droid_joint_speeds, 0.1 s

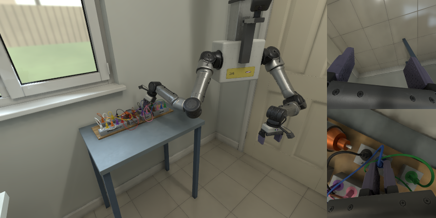R joints 50 23 111 123 -43 -78 -30, -13 -677 875, -27 -45 -85, -88 47 3, 11. L joints 39 13 -62 95 41 -102 64, 448 8 765, 0 0 -100, 0 -100 0, 94. Torso joints 313. Base. Camera 1133 -692 1371, -90 12 -43, 15 99 -5

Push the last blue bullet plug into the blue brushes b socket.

[-0.01, -0.02, 0.04, -0.04, 0.03, 0.06, 0.03, 1.00, 0.00, -0.01, 0.00, 0.00, 0.00, 0.00, 0.00, 0.00, 0.000, 0.000, 0.000, 0.00]
